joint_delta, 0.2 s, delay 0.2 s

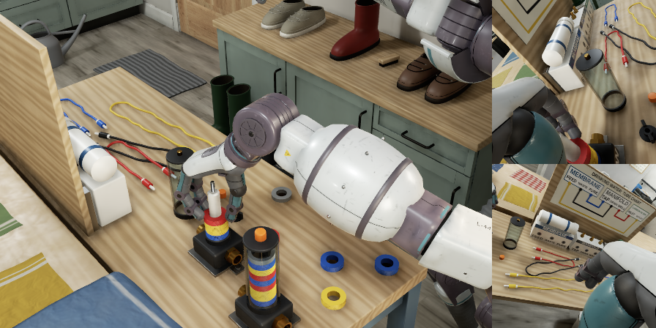R joints 148 87 -60 132 -83 107 -127, 450 -401 344, 0 0 -100, 99 -16 0, 119, tips 21 -14 152, 30 130 154, 6 130 155. L joints 118 29 -71 93 77 -70 13, 814 -51 113, 1 0 -100, -65 76 0, 35, tips 22 -28 153, 30 -84 155, 6 -84 155. Torso joints 320. Camera 1127 786 859, -34 -74 -59, -89 45 -5

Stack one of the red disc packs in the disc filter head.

Rt500500500i500500500 L501500501499501499499502t500501500i501499500m500499500
